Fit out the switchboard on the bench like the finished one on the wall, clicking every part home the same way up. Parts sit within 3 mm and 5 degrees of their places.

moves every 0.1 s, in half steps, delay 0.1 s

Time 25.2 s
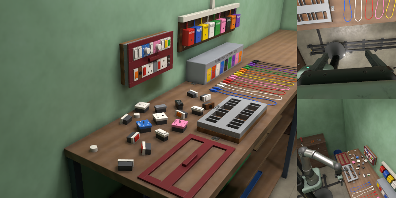C523 R653563535500600500559500581110e674478451

hold
B500505500
B500518500
B500533500
B500545500
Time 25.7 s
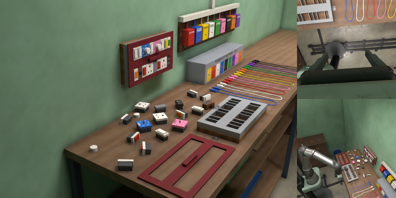C523 R650563531500600500559500581110e672478449

B500549500
B500545500
B500534500
B500519500
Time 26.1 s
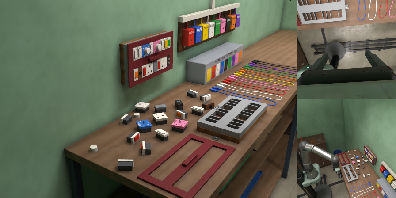C523 R637562514500600500559500581110e661478432

hold
hold
hold
hold
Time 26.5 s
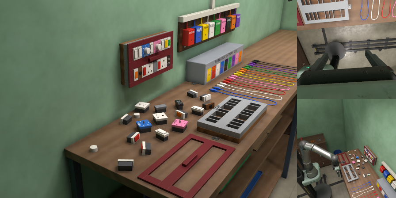C523 R636563512500600500559500581110e658478428

hold
R476496495
R450494491
R426490486502500502500
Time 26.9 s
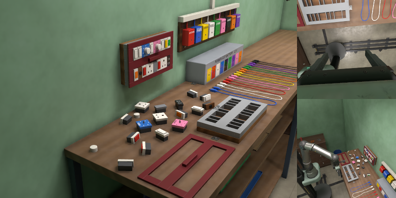C523 R632562512500600500559500581110e658478428

R408488483502498504500
R396486481504498506500
R390486481504498508500
R391484479506498508500
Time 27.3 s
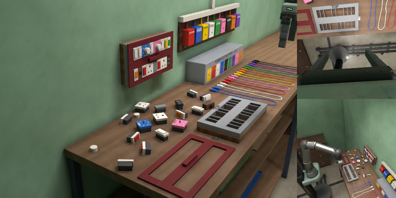C523 R611559508497600502558500582110e654478428

R389486479506496510500
R387486479506496512500
R388484481508498510500
R388486481508496510500
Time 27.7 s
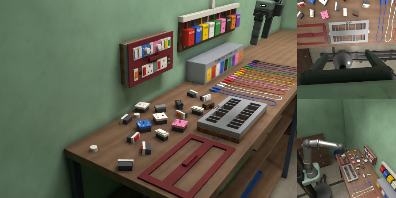C523 R586556503489599507556501583110e648479429

R390486481508496510500
R391486479506498510500
R391484479506498508500
R394486481504498506500
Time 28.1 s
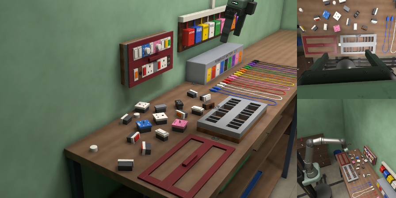C523 R561553498482598511554500584110e640482431

R400488483502498506500
R418490486502498504500
R438490488
R466494493
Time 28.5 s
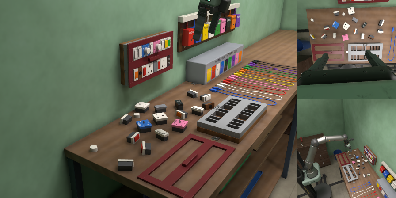C523 R541550495479597513553500585110e628487435

hold
hold
hold
hold
hold
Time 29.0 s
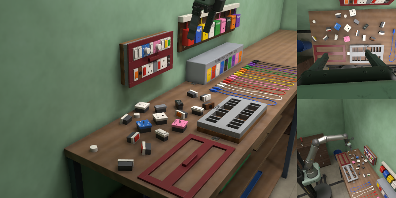C523 R539549494479597513553500585110e625489435

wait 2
R499498528502500504500
R498496558506500510500
R498494588513500522500
R495488604523500535500
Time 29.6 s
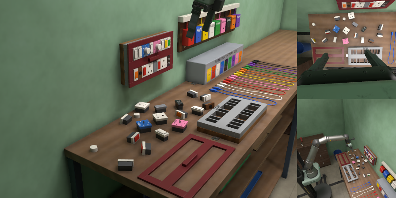C523 R539549501476596515553500585110e625490438

R495486612527500539500
R493488610525500539500
R495490596517500528500
R498490574510500516500
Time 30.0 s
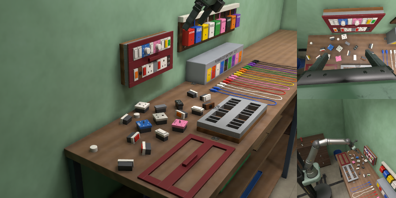C523 R537547524451582530553500585110e630489444

R497494538506500508500
R500498512
hold
hold
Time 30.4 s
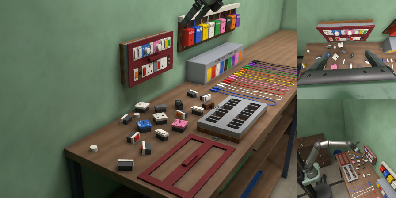C523 R537545534445576534553500585110e631491449

R500502498
R500510498e498510498
R500526500e498528498
R500542500e498540500
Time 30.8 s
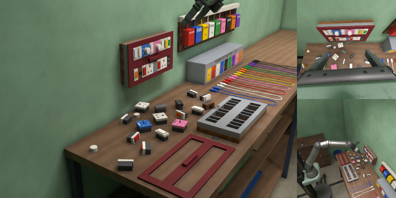C523 R537546534445576534553500585110e630492448

R500546500e500542502
R500544500e500542502
R500536502e500542500
R500522500e500530500
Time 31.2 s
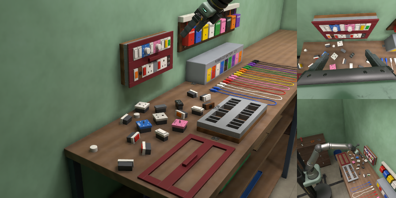C523 R537556534445576534553500585110e630501448

hold
hold
hold
hold
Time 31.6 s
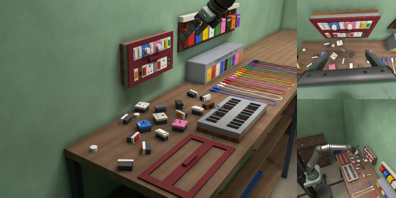C523 R537559534445576534553500585110e630505448

hold
R498524506500498498460
R496552512498494496460
R495578520498484492460
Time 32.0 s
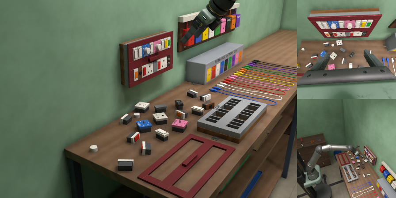C523 R536563535446577534552499586086e630506449

R495594522498470488487
R493608526496456486500
R491612528496446484500
R493612528496442486500
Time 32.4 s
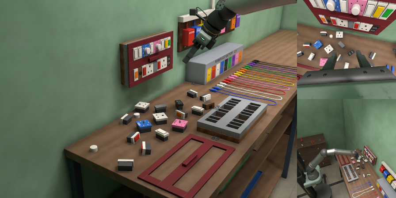C523 R535584540447583517527497596058e627515462

R493612526496442490500
R495608526496452494500
R493600524496462498500
R493582518498476500500
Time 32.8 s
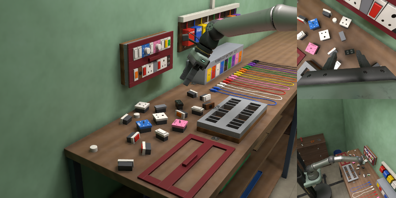C523 R534609546451587494487500599058e622539481

R496564514500490500500
R498532508500496500500
hold
R500500500
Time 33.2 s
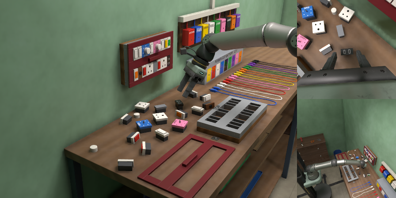C523 R533620549452587489478501598058e619554487

hold
R498504500
R492518498
R488534496
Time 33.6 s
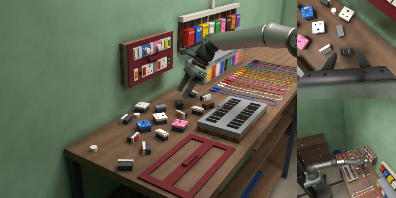C523 R533621549451587489478500598058e618554487

R486538498
R488530498502502502500
R492522498
R496510500
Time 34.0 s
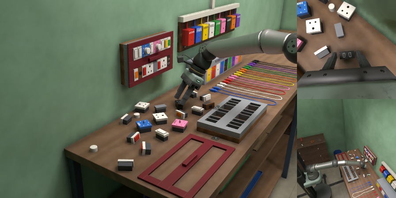C523 R530629548451586490479500598058e617558487

R498506500
hold
R500500500
hold
R500500500500500500460
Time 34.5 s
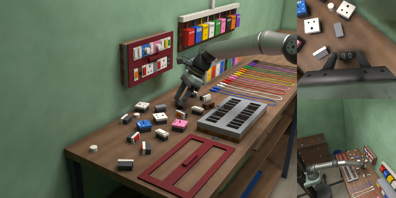C523 R529630548451586490479500598058e616559487

R500500500500500500460
R500500500500500500460
R500500500500500500490
R502496500500500500490
R508480500500498500490
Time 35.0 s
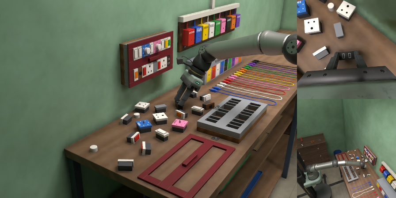C523 R529630548451586490479500598045e616559487

R520462499500496500500
R548454491500488498500
R576458484500480496500
R597464481500474496500
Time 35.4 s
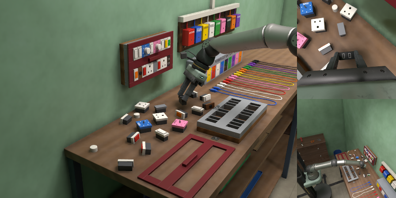C523 R535623547452587488475500597045e621551487

R605472477500470496500
R607478475500468498500
R607482475500468498500
R609486475500468498500
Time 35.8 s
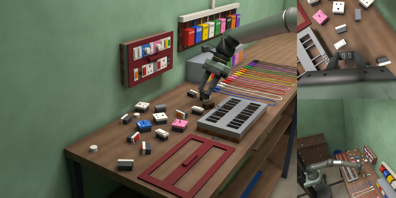C523 R557616542457588479455499589045e635537487

R609490475498468500500
R611494475498468500500
R609496475498468502500
R601502477496470502500e546480493
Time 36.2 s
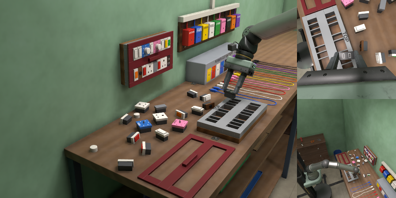C523 R582614537464588469435499576045e650528485

R591510481496474502500
R564518486498480502500
R540524491498488500500
R516518496
